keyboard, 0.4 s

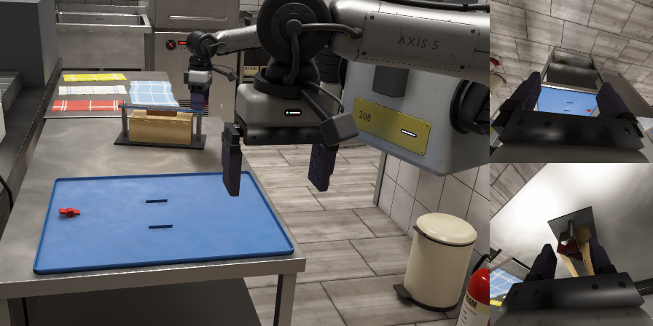R -110 433 1486, 0 100 0, -14 0 -99, 56. L 50 236 527, -2 100 1, -96 -1 -26, 94. Base. Camera 1415, 2 39 92, 100 -6 0

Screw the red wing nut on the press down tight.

R> w1
